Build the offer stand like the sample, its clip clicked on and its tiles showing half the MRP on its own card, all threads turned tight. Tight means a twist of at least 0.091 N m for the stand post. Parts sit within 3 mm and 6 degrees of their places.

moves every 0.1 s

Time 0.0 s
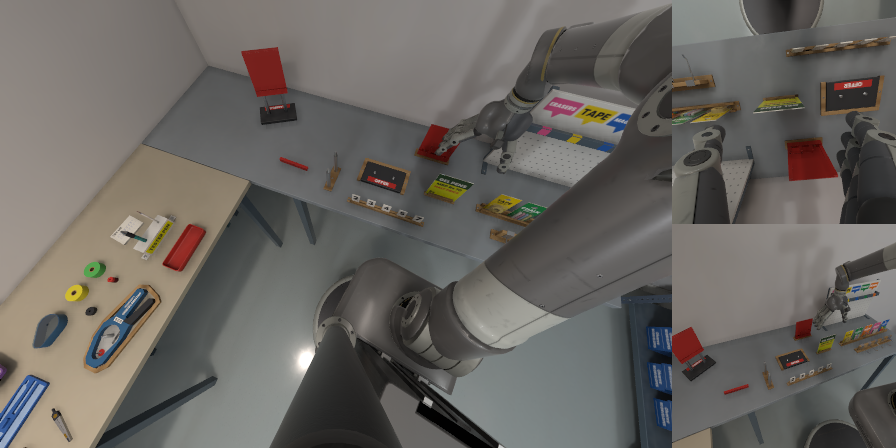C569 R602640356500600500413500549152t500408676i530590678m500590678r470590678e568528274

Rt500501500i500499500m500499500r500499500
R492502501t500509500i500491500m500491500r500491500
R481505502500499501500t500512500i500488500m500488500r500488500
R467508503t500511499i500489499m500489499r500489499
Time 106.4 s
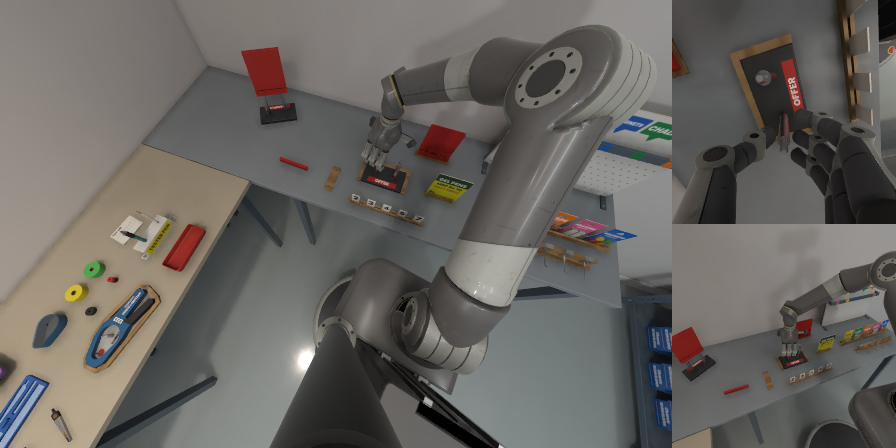C569 R540677382500600500437500422022t500477676i530521678m500522678r470521678e569550307

R500500500500477500500
R500500500
hold
R500500500500500500500
hold
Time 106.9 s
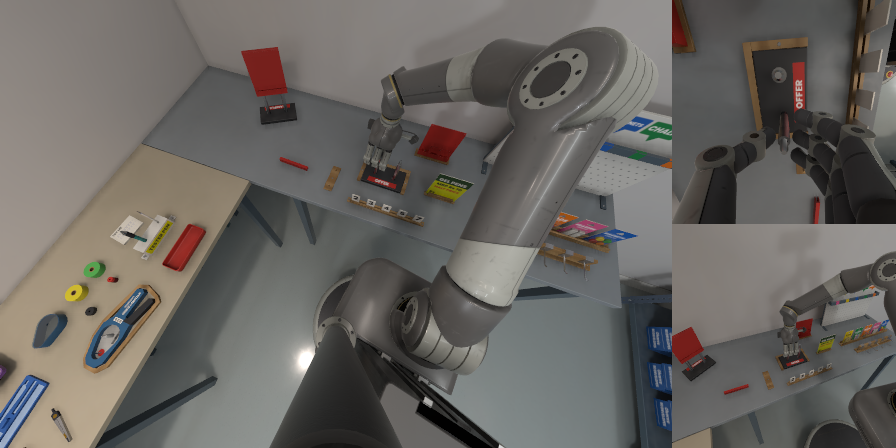C569 R540677382500600500454500411022t500477676i530521678m500522678r470521678e570551307

Rt500505500i500497500m500495500r500496500
R500500499500501500500i500496500m500494500r500495500
R500499499500502500500t500506500i500496500m500494500
R500499500500504500500i500496500r500496500
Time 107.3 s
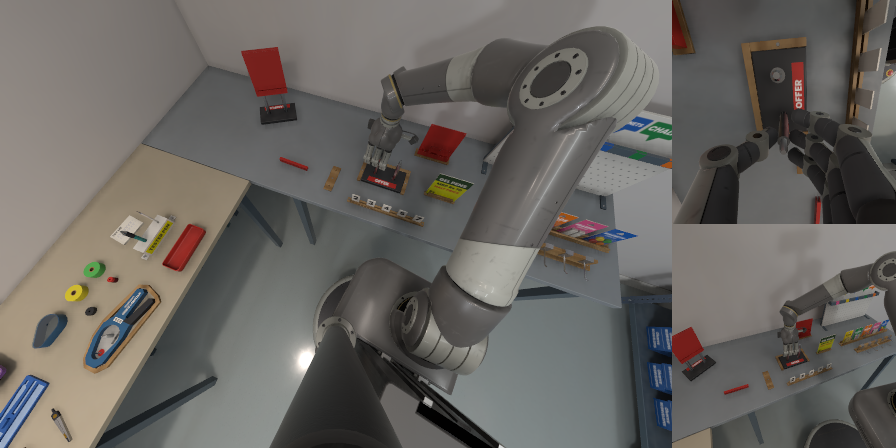C569 R540677382500600500453500412014t500480677i530518678m500517679r470517678e570551307

R500500500500506500500t500503499i500500499m500498499r500499500
R500500500500511500500t500507497i500499499m500496498r500498499
R500500500500519500500t500511495i500497499m500493497r500497498
R500500499500534500500t500511495r500496498
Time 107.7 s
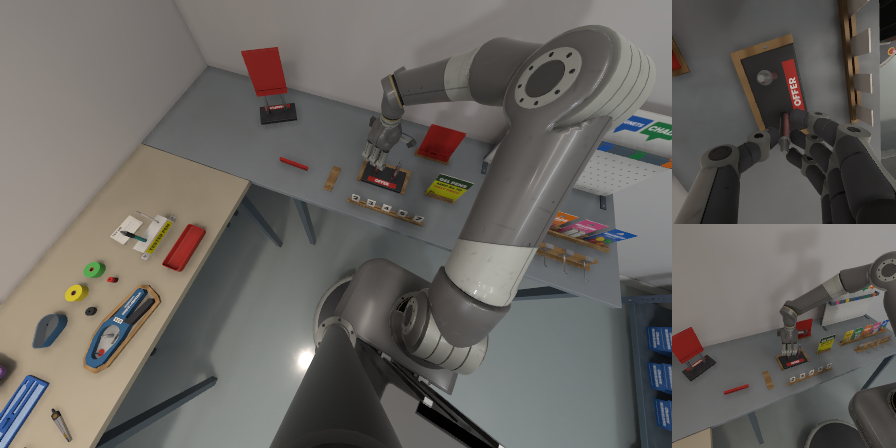C569 R540678382500600500438500422012t500482676i530516677m500517678r470514677e569550307

R500499499500548500500t500511496i500496499m500491497
R500499499500553500500
R499499499500554500500
R499499499500554500500r500499500
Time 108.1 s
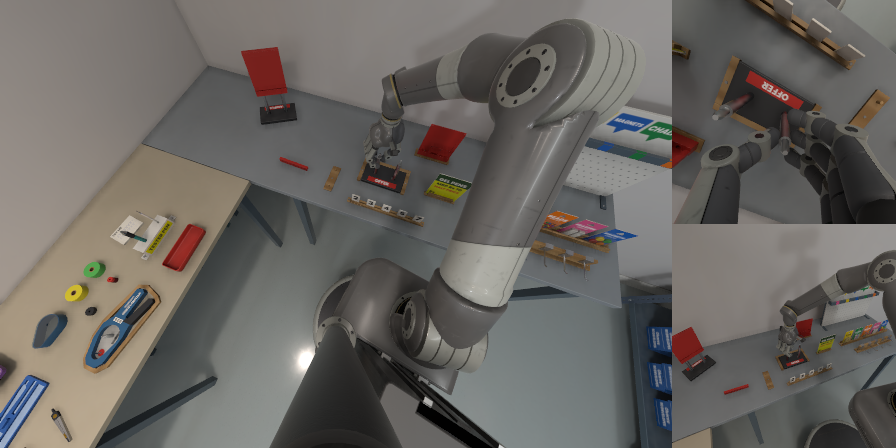C569 R540678382500600500400500499011t500483676i530513676m500517678r470512676e562548306

R499499500500554500500
R499499500500554500500
R499499500500554499500e479496499
R499499500500554499500
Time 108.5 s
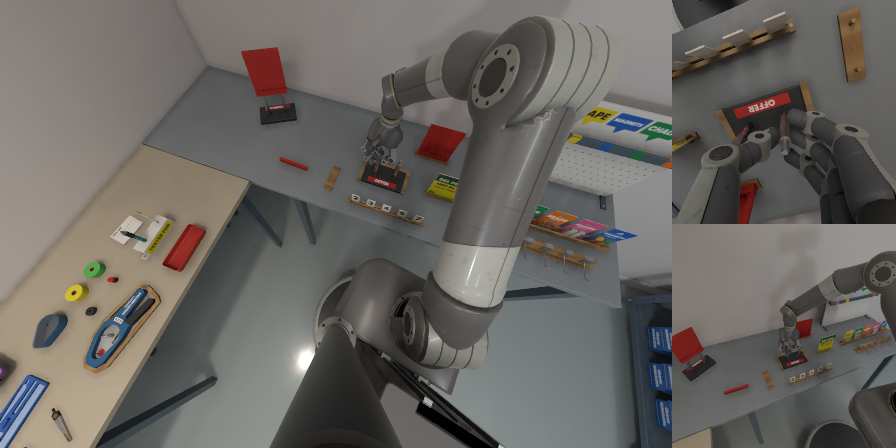C569 R540678381500600499425500566011t500483676i530512676m500517679r470511676e554547306

R500499500500553500500
R500499500500554500500
R500500501500554499500
R500500501500553499500
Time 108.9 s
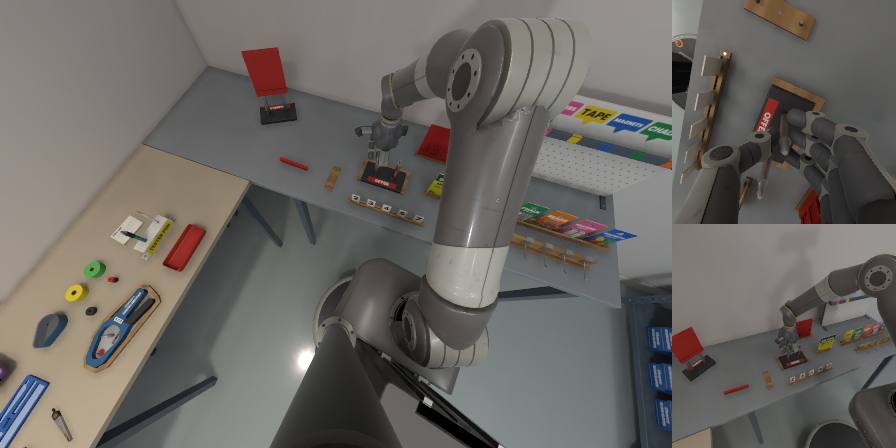C569 R540678381500600499509501600011t500483676i530512676m500518679r470511676e547546306

R500499500501554500500
R501499500501554500500
R501500501500553500500
R501500501500554500500i500499500m500489496r500499500
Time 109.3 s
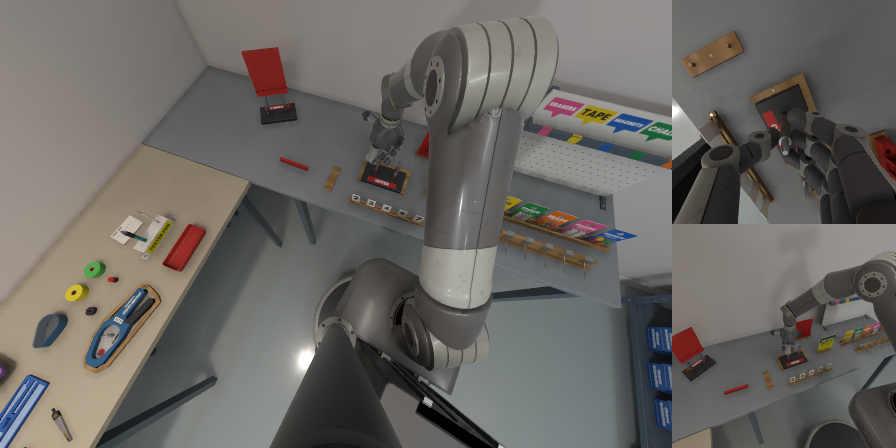C569 R539678382500600500580500560011t500483676i530512676m500518679r470511676e539546305

R501499500500554499500
R501500500500553499500
R501500500500554500500
R502499499500554500500
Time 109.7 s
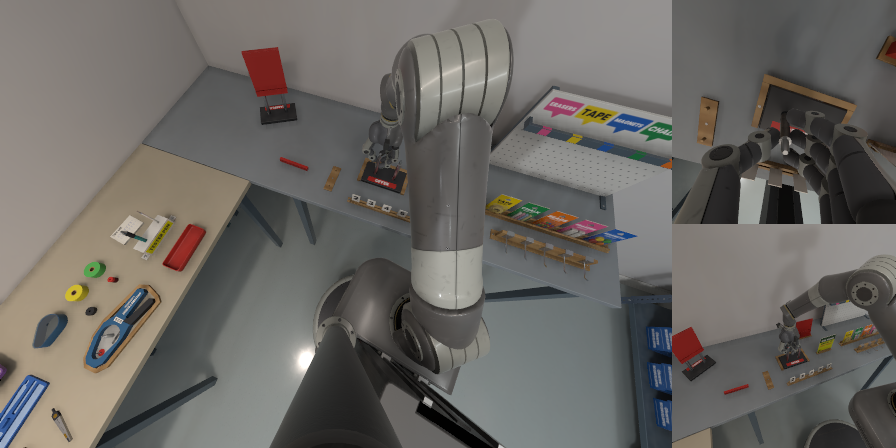C569 R539678382500600500598500481011t500483676i530512676m500517678r470510676e531548304

R502500499500554500500t500509497m500490497
R501500499500554500500t500508497i500501501r500501501e476508499
R501500499500553500500m500491497
R501500499499548499500t500508497
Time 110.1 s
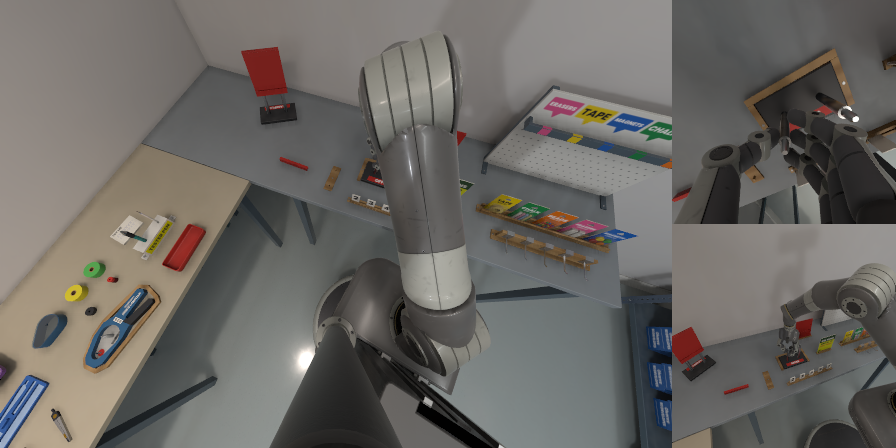C569 R540678382500600500561500421011t500483676i530512677m500517679r470511677e521551304

R501500499499540499500t500506497i500501500m500493497r500501500
R501500499500523500500t500506498m500493498
Rt500505498i500502500m500494498r500502500
Ri500501500m500492498r500501500
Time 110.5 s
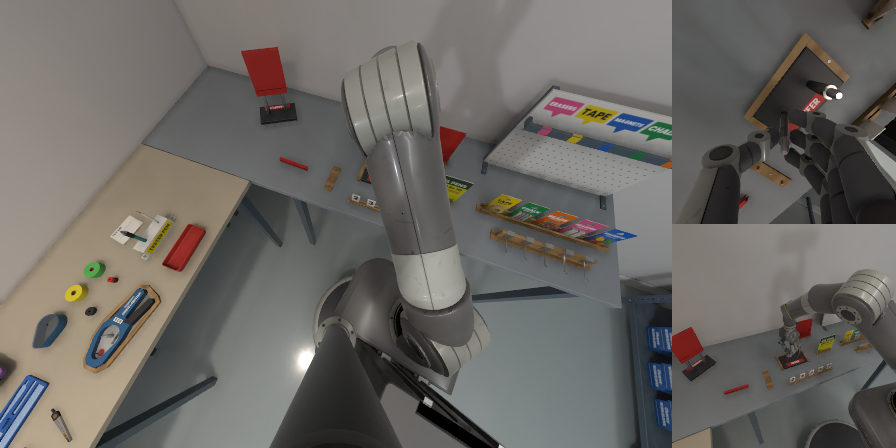C569 R540678382500600500527500404012t500482676i530514677m500517679r470513677e516553304

Rt500507497m500492497
Rt500506498i500499500m500494498r500499500
Rt500502499m500498499
R500500499500497500500t500499500i500501500m500501500r500501500
R500500499500488500500t500498500i500503500m500502500r500503500
R500500499500477500500t500497500i500505500m500504500r500505500
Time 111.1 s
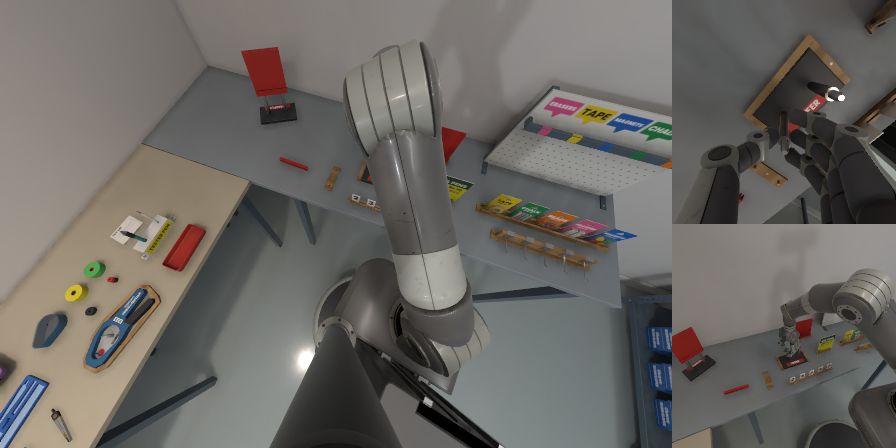C569 R540678382500600500535500406014t500481676i530515677m500518679r470513677e517552304

R500500499500463500500t500496500i500505500m500505500r500505500
R500500499500451500500t500495500i500504501m500503500r500505501
R500499500500447500500t500497500i500503501r500504501
R500499500500447500500i500502501r500503501
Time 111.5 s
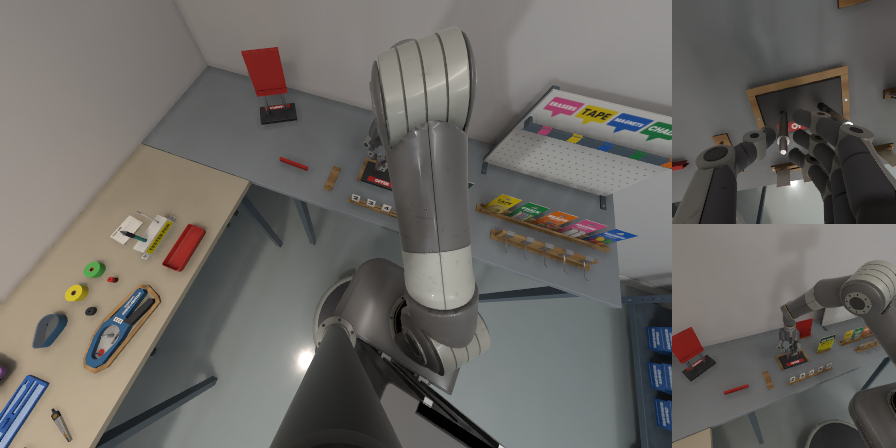C569 R540678381500600500581499441022t500477676i530519677m500522679r470518677e525549304

R500500500500446501500m500499499
R501500500500446501500i500501500r500502500
R501499501500446500500i500501500
R500500500500446500500r500501500
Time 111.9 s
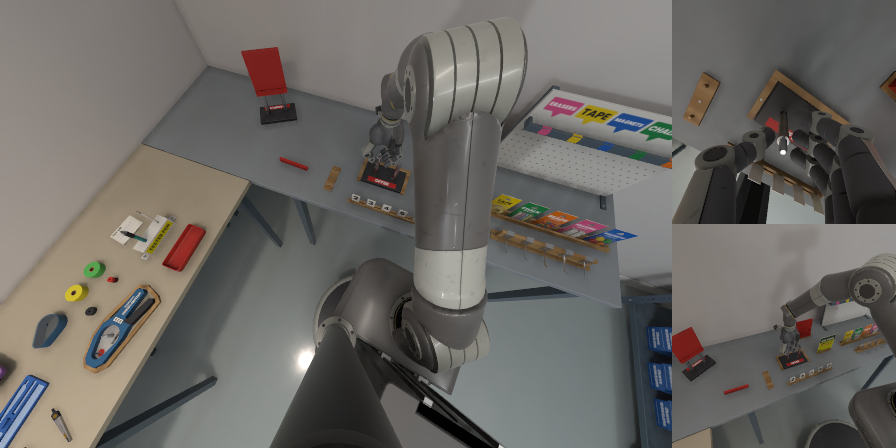C569 R540678382500600500595500531022t500476676i530521678m500521678r470521678e534547305

R500500500500446500500
R500500499500447500500
R500499499499447500500
R500499500499446500500
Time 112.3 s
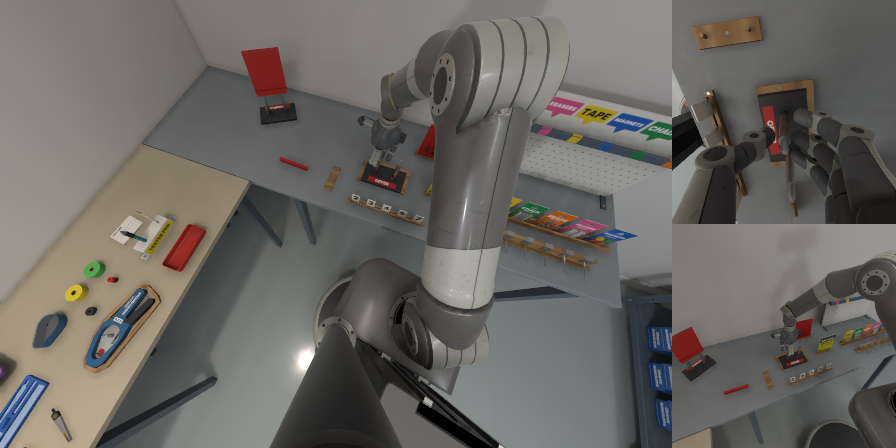C569 R540678381501600500541500591022t500476676i530521678m500521678r470521678e542546305

R500500501500446501500
R501501500500447501500
R501500499500446500500
R500500500500446500500
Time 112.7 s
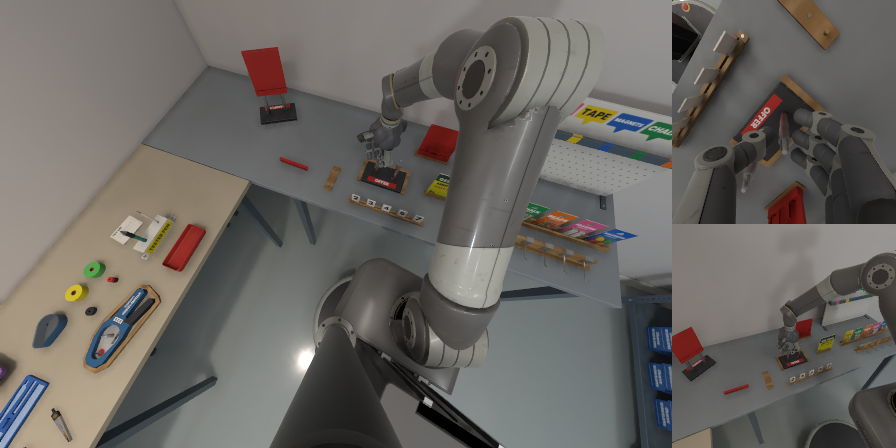C569 R540678382500600500470500595022t500476676i530521678m500521678r470521678e550546306

R500500500499447500500
R500500500499447500500
R500500500500446500500
R500500499500446501500
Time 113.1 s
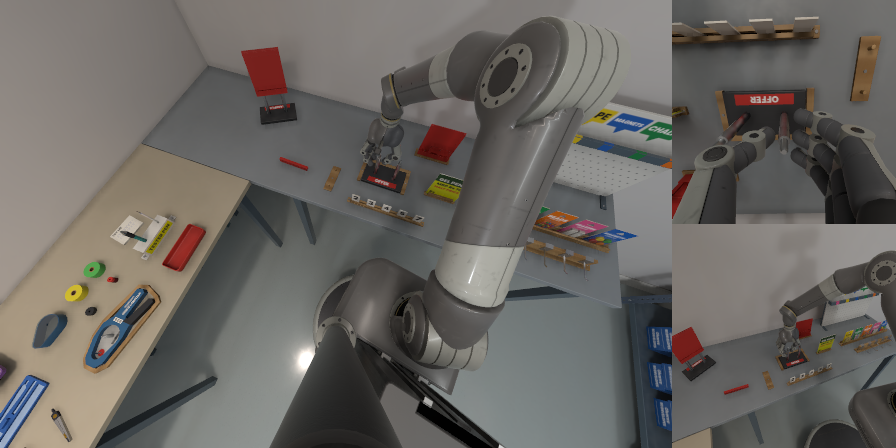C569 R540678382501600500405501532022t500476676i530521678m500521678r470521678e558547306

R500500499500446501500
R500500500500446500500
R500500500500447500500
R500500500500448500500
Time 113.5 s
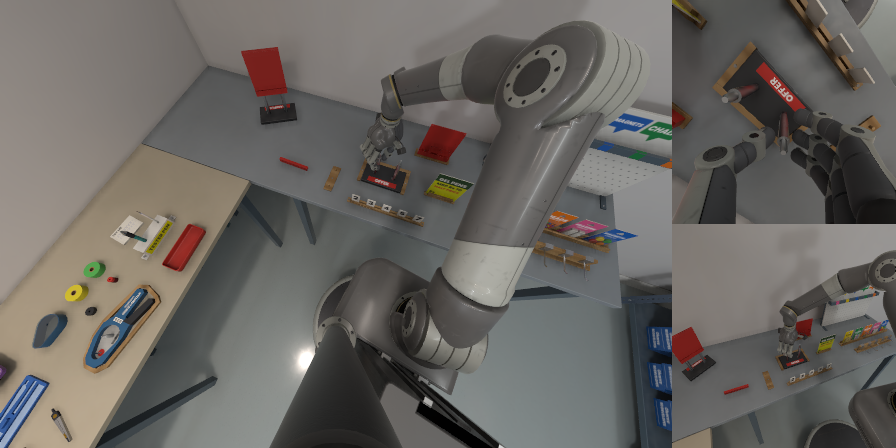C569 R539678381500600500408500460022t500476676i530521678m500521678r470521678e566549307

R501500500500452500500
R500500500500460500500
R500500500500477500500
R500500500500492500500
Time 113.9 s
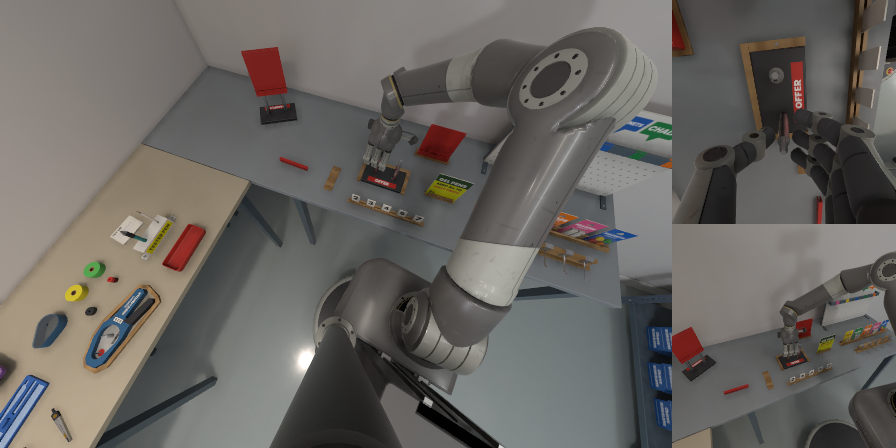C569 R540678382500600500453500411022t500476676i530521678m500521678r470521678e571551307

R500500500500499500500
hold
Rt500505499i500496500m500496500r500497500
R500500500500501500500t500506499m500495500r500496500
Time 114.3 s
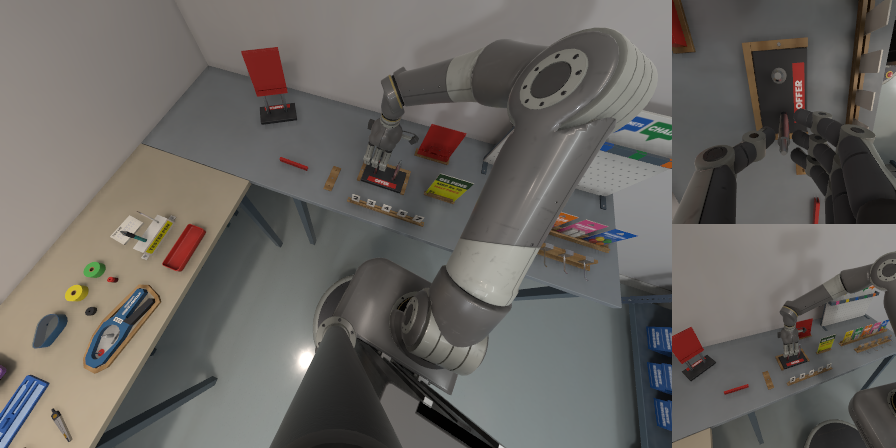C569 R540678382500600500454500411021t500477676i530521678m500521678r470521678e571551307

R500500500500502500500i500495500r500496500
R500499500500504500500t500504500i500496500m500496500r500496500
R500499500500506500500t500501500i500499500m500499500r500501500
R500500500500511500500t500505498i500499499m500497499r500499499
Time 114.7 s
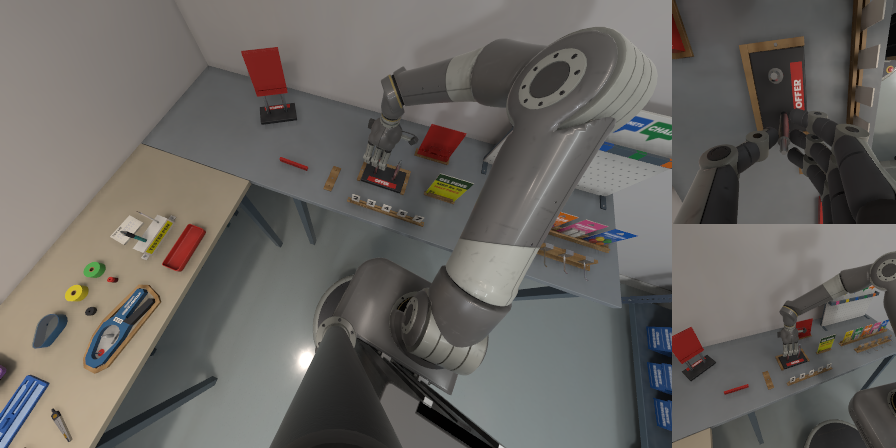C569 R540678382500600500450500413014t500481676i530516678m500517678r470517678e570551307

R500500500500519500500t500510496i500497499m500495498r500497499
R500500499500534500500t500511495i500496498m500494497
R500500499500548500500t500510496i500496499m500492497r500496499
R499499499500553500500r500497499
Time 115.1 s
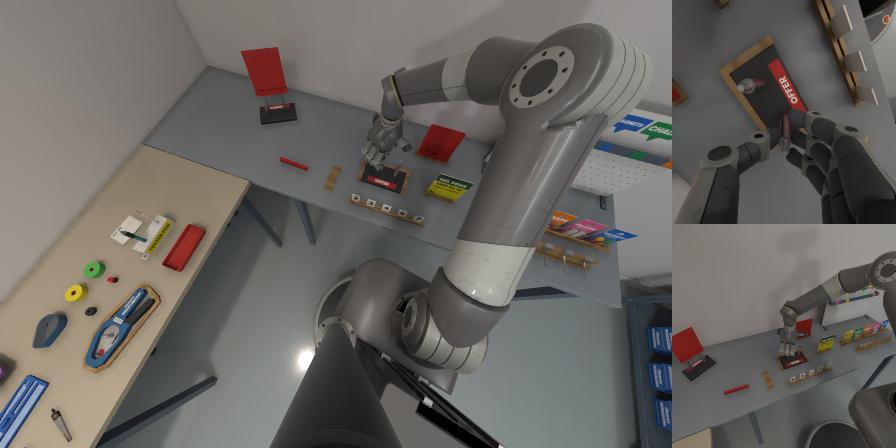C569 R540678382500600500414500449011t500483675i530512676m500518678r470514677e566550307

R499499499500554500500
R499499499500554500500
R499499500500554500500
R499499500500554499500
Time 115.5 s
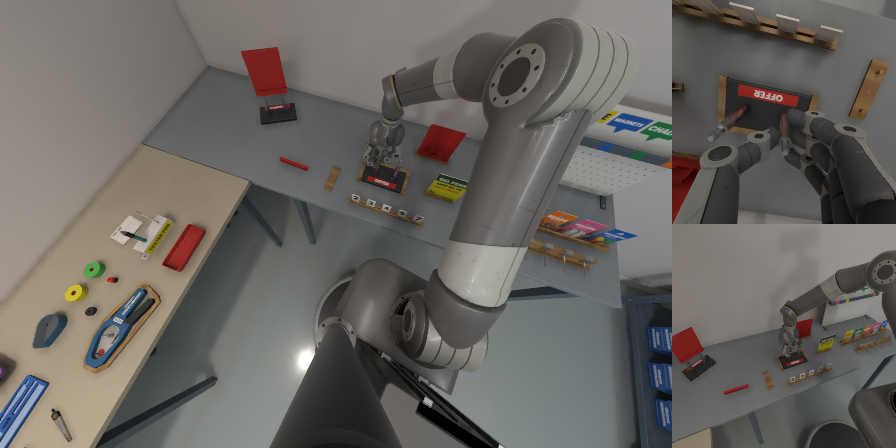C569 R540678381500600500405500530011t500483675i530511676m500518678r470512676e559548306

R499499500500554499500e478496499
R500499500500553500500
R500499500500553500500
R500499501500554500500t500509497m500491497
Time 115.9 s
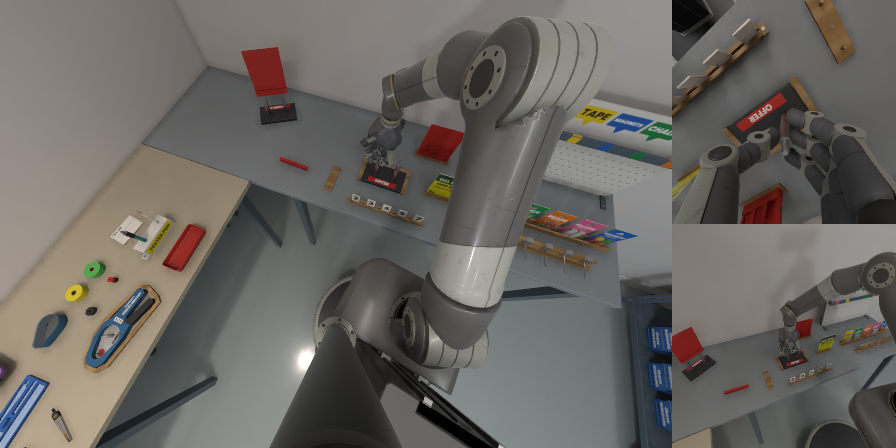C569 R540678381500600499458501591011t500483675i530511676m500518678r470512676e551547306

R500499501500554499500
R500499500500554499500
R501500500501554499500i500499500r500499500
R501500500501554500500
